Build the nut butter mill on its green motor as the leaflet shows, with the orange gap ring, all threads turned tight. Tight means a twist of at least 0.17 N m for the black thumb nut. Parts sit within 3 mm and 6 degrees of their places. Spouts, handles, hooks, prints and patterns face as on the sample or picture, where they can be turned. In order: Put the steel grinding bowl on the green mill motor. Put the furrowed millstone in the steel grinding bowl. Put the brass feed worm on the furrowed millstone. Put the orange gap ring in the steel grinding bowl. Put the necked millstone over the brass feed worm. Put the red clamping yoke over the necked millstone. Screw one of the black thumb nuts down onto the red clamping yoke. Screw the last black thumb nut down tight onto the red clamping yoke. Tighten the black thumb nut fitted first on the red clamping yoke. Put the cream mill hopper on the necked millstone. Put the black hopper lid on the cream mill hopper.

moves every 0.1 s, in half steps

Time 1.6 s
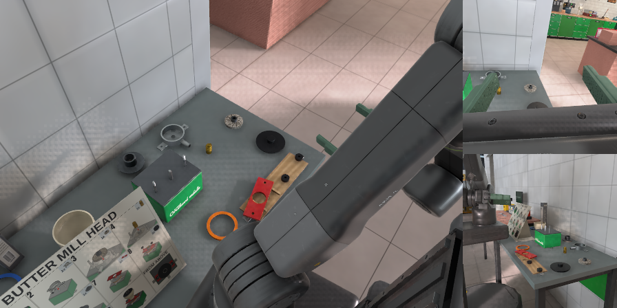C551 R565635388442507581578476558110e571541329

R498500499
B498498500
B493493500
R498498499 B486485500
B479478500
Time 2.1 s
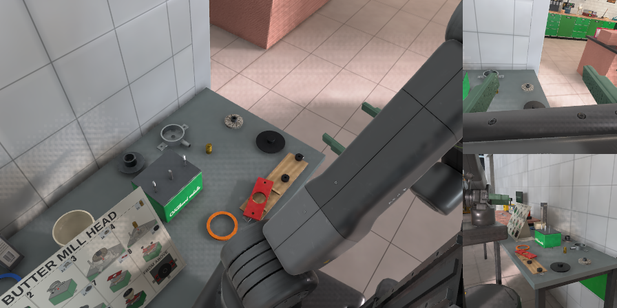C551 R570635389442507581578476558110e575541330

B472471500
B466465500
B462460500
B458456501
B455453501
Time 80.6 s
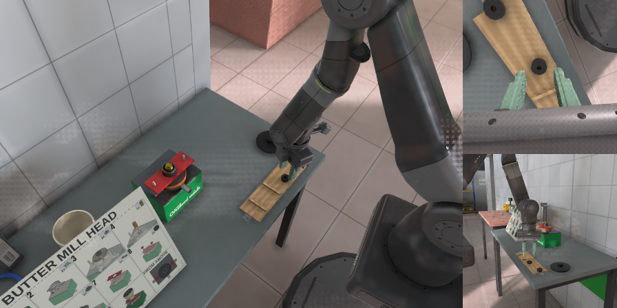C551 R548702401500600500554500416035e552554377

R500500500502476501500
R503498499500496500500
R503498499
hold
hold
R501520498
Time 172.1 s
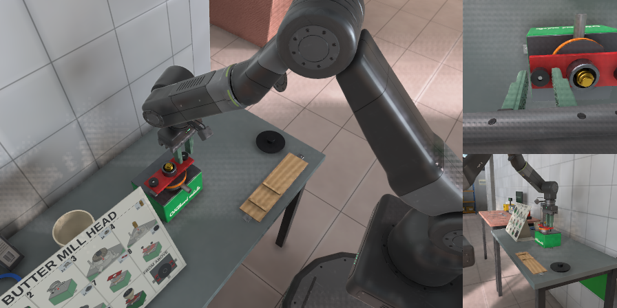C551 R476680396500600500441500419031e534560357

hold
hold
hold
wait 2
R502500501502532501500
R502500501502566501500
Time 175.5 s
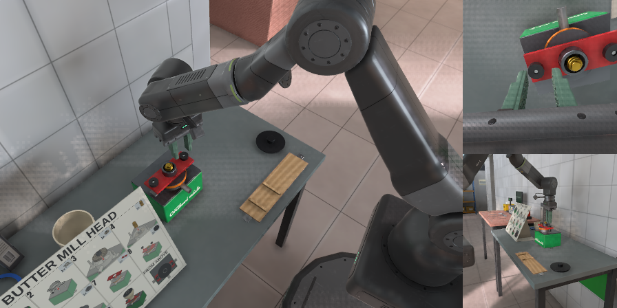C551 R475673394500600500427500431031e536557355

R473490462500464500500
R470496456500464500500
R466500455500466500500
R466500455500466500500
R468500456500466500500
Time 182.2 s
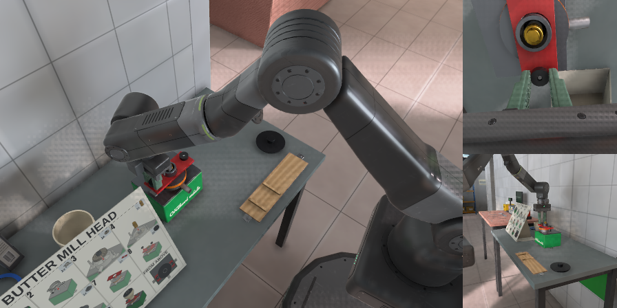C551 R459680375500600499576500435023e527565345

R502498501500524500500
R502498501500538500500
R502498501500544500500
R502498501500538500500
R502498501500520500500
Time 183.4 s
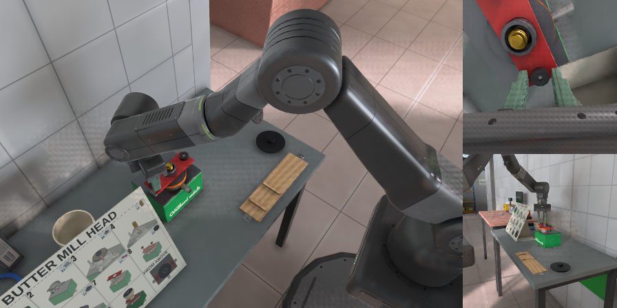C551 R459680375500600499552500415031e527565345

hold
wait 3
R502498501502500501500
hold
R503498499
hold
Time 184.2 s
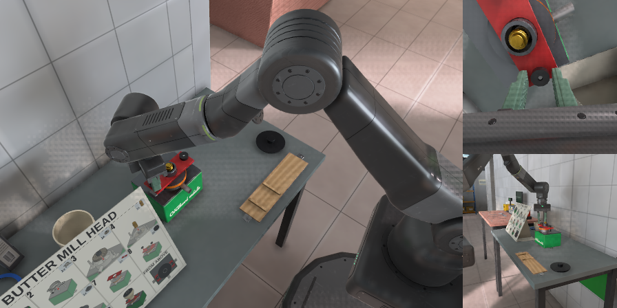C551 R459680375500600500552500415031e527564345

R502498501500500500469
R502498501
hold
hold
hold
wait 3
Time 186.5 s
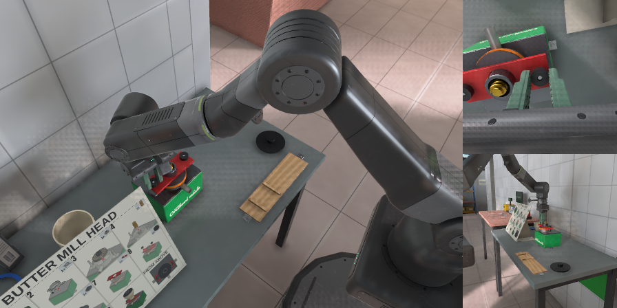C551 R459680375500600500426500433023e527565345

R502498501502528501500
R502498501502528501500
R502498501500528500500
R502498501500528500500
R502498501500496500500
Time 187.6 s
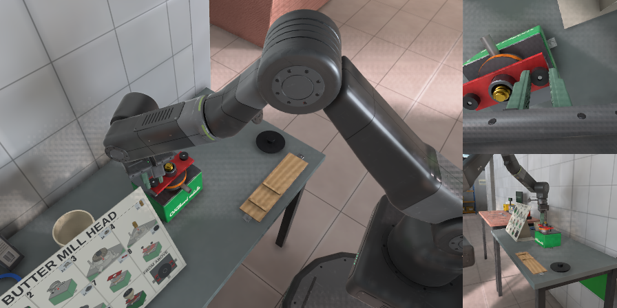C551 R459680375500600500416500446023e527565345

R502498501500546500500
R503498499500548500500
R503498499500534500500
hold
hold
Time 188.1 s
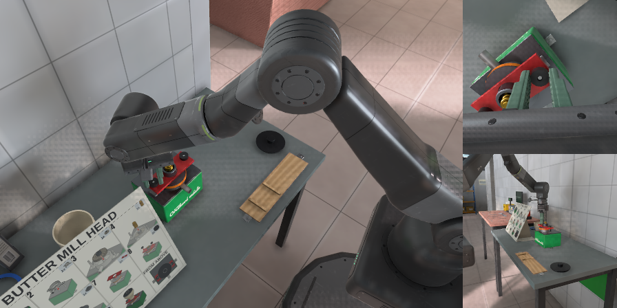C551 R459680375500600500405500469023e527565345

R502498501500506500510
R502498501500506500507
hold
hold
hold
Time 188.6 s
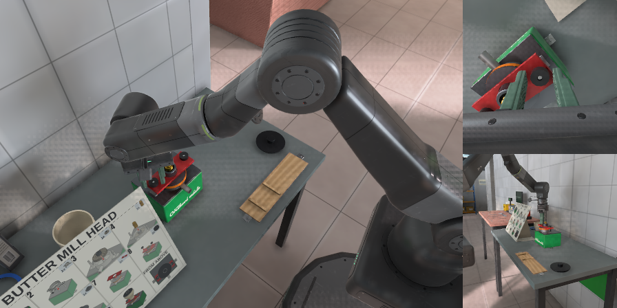C551 R459680375500600500404500471030e527565345

hold
hold
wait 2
R501486498496506499500
R497474497492512499497
R487474494486518498500
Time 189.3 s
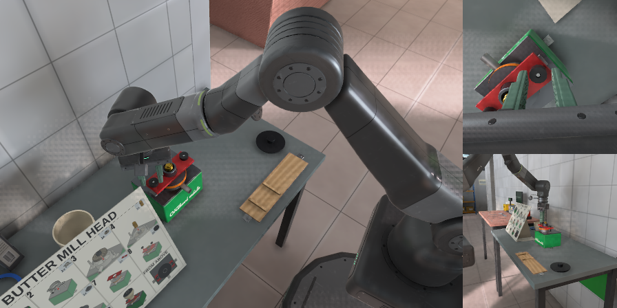C551 R458676374501600496403500478030e527564346

R477484488480524496500
R466498487478528497500
R463504486477530499500
R461508485477530501500
R461508485477528501500
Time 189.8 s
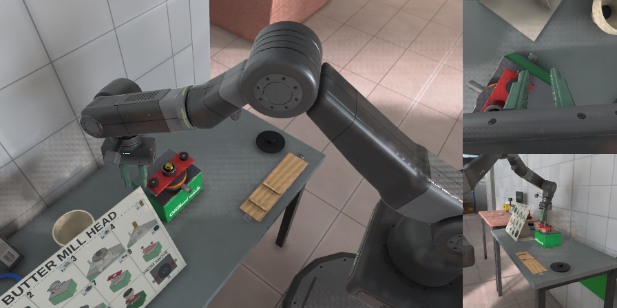C551 R449677371499597476400500504027e523572350

R461508485476528503500
R459508484477530505500
R456508486477530505500
R456508486477530505500
R458508486479528508500
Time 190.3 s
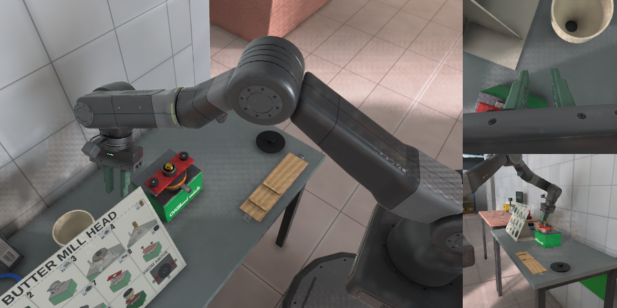C551 R437680367487590458405500531027e518581355

R458506486480528510500
R456506488480530510500
R456506488480530510500
R456506488479530512500
R455506489479530514500
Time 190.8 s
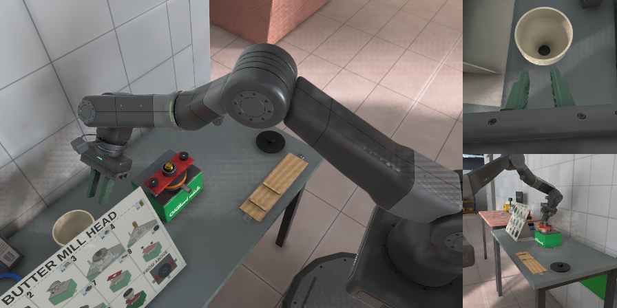C551 R424682363466578448416500555027e517586358

R454506491480528515500
R456506492482528515500
R457506490484528516500
R461504491487526515500
R471502493490522511500
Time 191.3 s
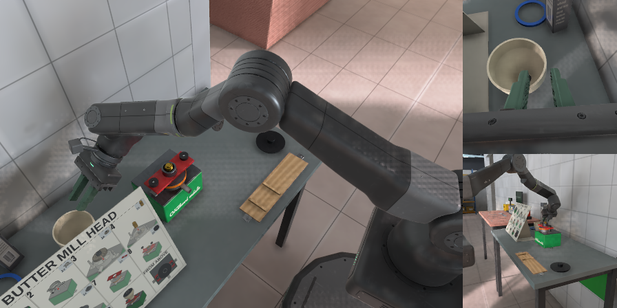C551 R413684361444565449433500574027e515589359

R480502496493514508500
R490500499496508505500
hold
hold
R495510490499500502500
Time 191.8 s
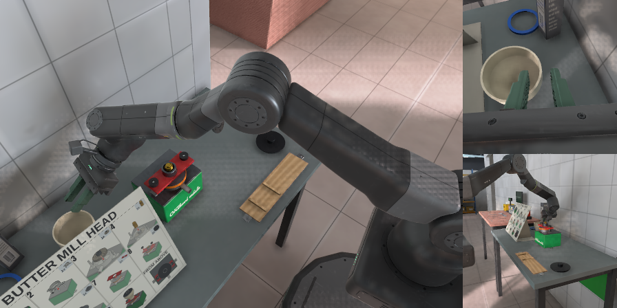C551 R410684360439562450437500577027e515590359

R485522482
R480530479
R479526480
R484520484
R489514488
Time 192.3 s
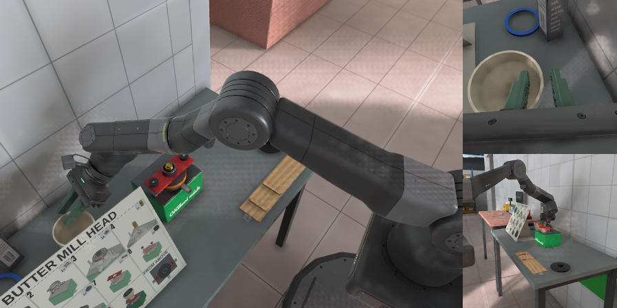C551 R405691355439561450437500577027e511598357

R496508494
hold
hold
R502496501500500500473
hold
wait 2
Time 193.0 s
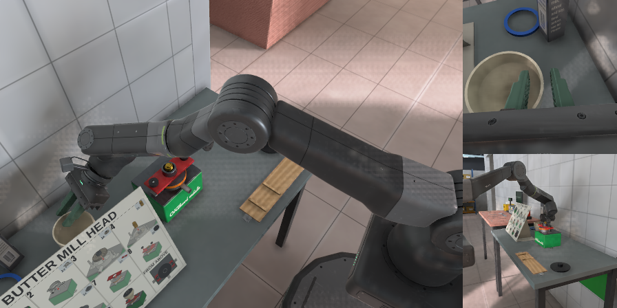C551 R405692355439562450437500577016e511599356

hold
hold
hold
hold
R502476501
R504452501500502500500
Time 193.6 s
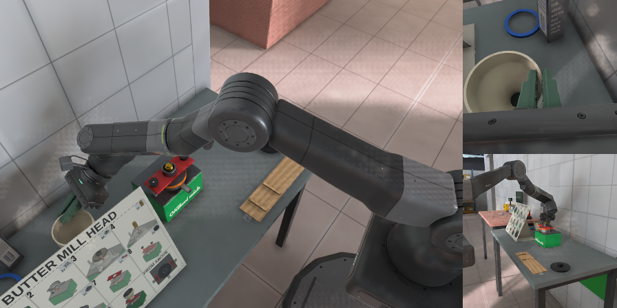C551 R404689355439561450437500578006e511598356

R507424504500506500500
R512410508500510500500
R522400518500514500500
R536402525498518499500
R551414536500520500500
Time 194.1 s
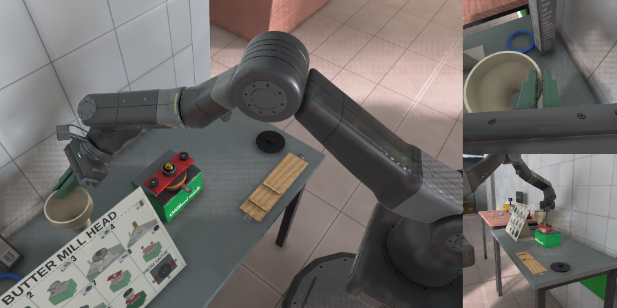C551 R410666359433561458447500585006e520578354

R563428544500520500500
R574444550500522500500
R581458554500522500500
R586470558500522500500
R587478560500522500500
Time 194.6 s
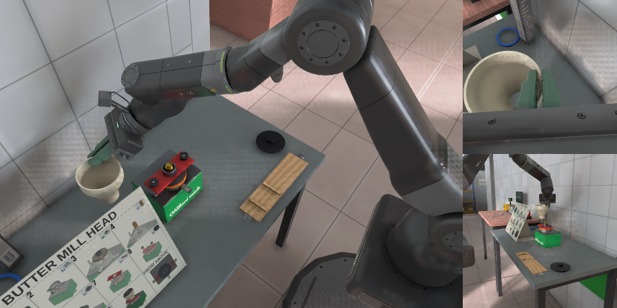C551 R431654374426561473465499594006e536557356

R588482559500520500500
R588482559500520500500
R588482559500522500500
R588484559498522499500
R585484555498520499500
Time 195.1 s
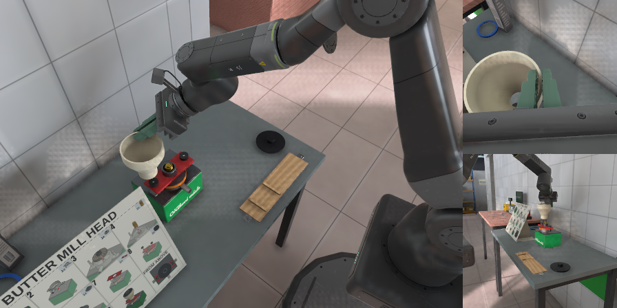C551 R454650390422561488484499599006e552546360

R578486551500518500500
R555500537500514500500
R531516521500510500500
R512516508
hold
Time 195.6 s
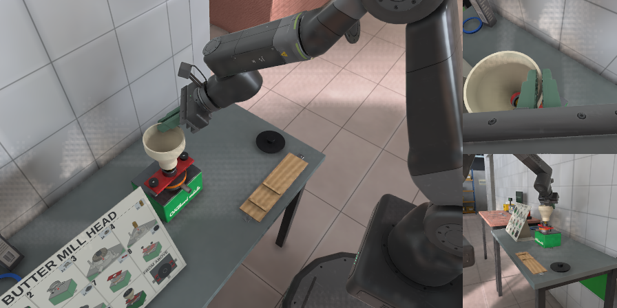C551 R464652397421561496494499600006e558542363

hold
hold
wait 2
R501512498
R501526498
R501530498
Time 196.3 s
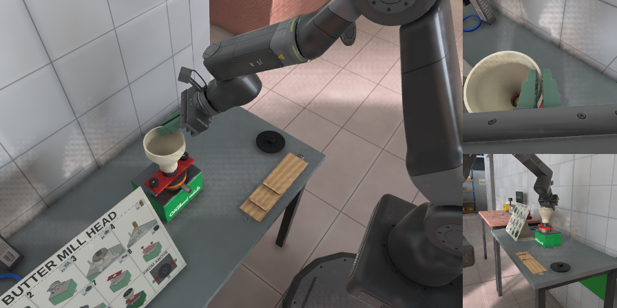C551 R464655396421561496494499600006e557544364

R503522499
R503516499
R503514499
R503508499
hold
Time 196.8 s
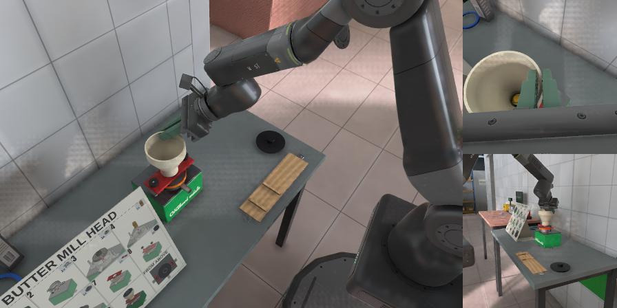C551 R464659396421561496494499600006e555546366

hold
R501502498501500498513
hold
hold
hold
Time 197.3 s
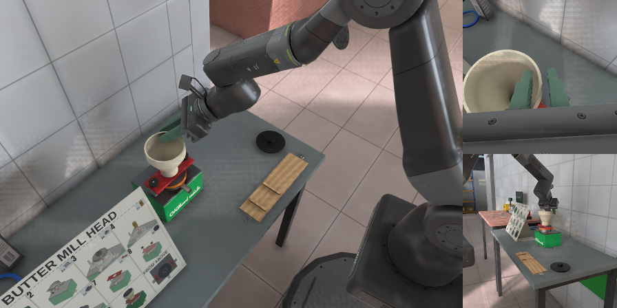C551 R464660396421561496494499600019e554546366

hold
hold
R504476501500502500500
R511456504500504500529
R541458518501510498500
R570476531501514498500
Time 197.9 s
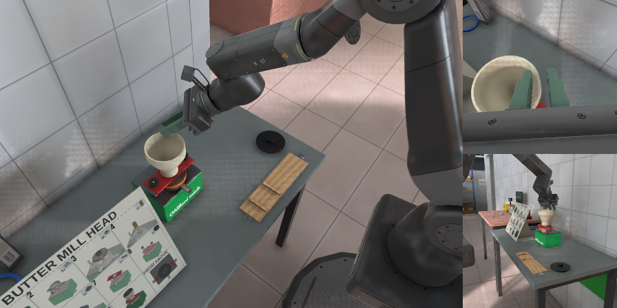C551 R467653398421562499498499600027e559542363

R587504541501516498500
R593528543499516497500
R593540543499516497500
R595540544499516496500
R595538544499516496500
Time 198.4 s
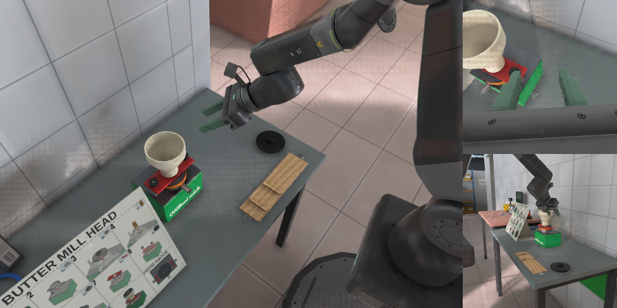C551 R491659410424564510512500599048e569540370

R596538542501516498500
R596540542501514498500
R596540542499514497500
R596540542499516497500
R595538544499516497500
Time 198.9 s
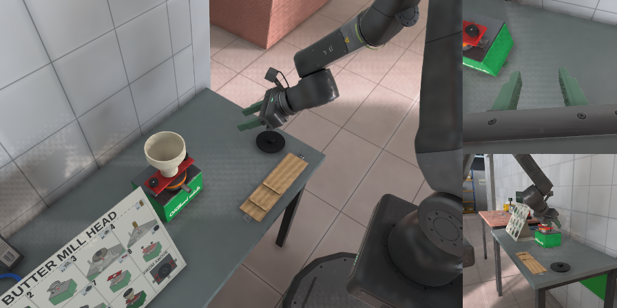C551 R517670422427565520526500597048e578543383

R595540544499516497500
R592542541499516497500
R587554537499516496500
R577564534499514497500
R557578525499514497500
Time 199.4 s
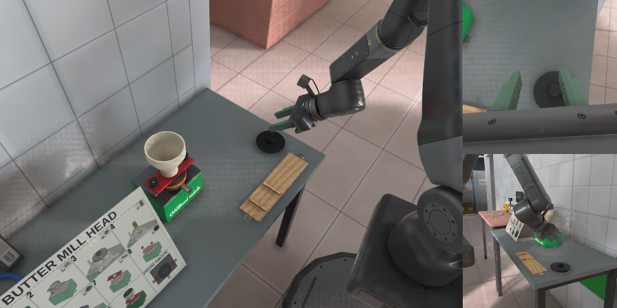C551 R540684433432567529539500592048e588552399

R539584517501512498500
R518572508501508498500
R508550503
R503524499500502500500
hold
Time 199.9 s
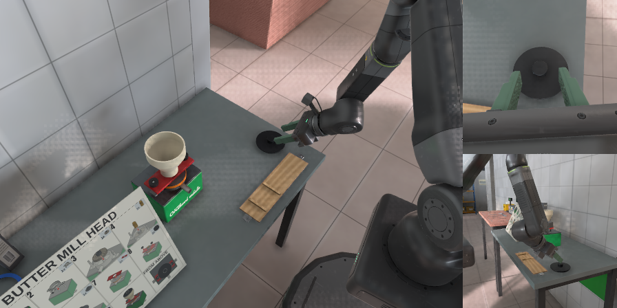C551 R546700435435568533545500589048e591566413

hold
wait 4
R499500496
hold
R499498497
hold
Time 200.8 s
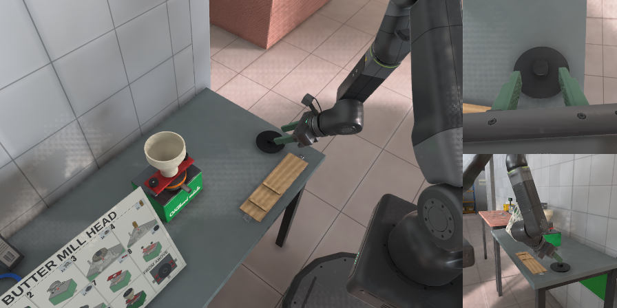C551 R545700435435568533545500589048e591566413

hold
R491512503
R480524508
R476530509
R478528510
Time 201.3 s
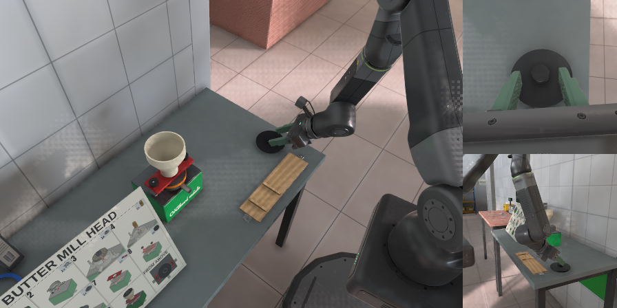C551 R541705437435568533546500589048e588570416

R483524507
R487516506
R493508502
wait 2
R501498498500500500460
R501498498500500500460
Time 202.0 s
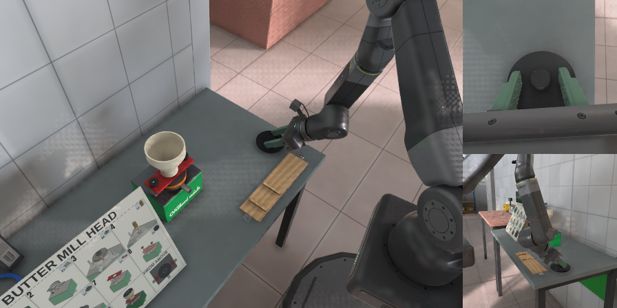C551 R539708438435568533546500589048e585574418

R501498498500500500460
hold
R501498498501500498469
hold
hold
